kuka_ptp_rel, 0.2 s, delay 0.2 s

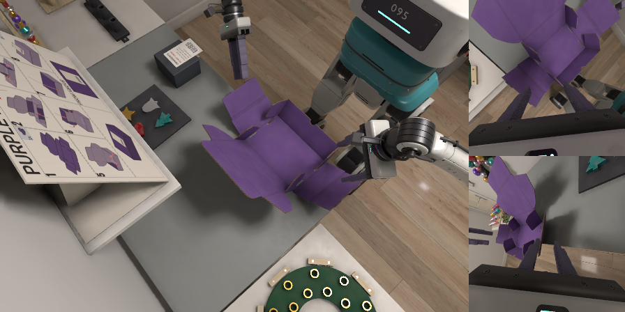R joints 27 91 -46 117 128 -36 8, 429 -264 903, 39 67 -63, 0 -68 -73, 37. L joints 65 47 -50 112 89 -100 24, 429 163 954, 2 -29 -96, -58 -78 23, 85. Torso joints 334. Base. Camera 880 244 1767, -26 -32 -91, -76 64 0

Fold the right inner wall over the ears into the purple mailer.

R: PTP_REL {A1 1.04, A2 -5.32, A3 0.10, A4 -5.55, A5 -0.88, A6 -1.76, A7 -0.98}
R: GRIP(33.5)
L: PTP_REL {A1 2.71, A2 -4.56, A3 -4.49, A4 -4.41, A5 -1.47, A6 -0.77, A7 -14.76}
L: GRIP(113.1)
